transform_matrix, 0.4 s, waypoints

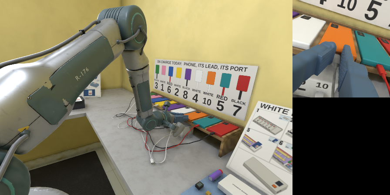R 586 481 113, 93 34 -17, 34 -94 0, 11. Base. Camera 225 -164 426, 21 94 -28, 98 -21 4
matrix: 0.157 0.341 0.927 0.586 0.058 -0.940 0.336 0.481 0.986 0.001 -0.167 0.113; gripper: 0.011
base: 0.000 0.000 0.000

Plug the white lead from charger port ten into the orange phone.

matrix: 0.147 0.340 0.929 0.589 0.052 -0.940 0.336 0.481 0.988 -0.001 -0.156 0.114; gripper: 0.021
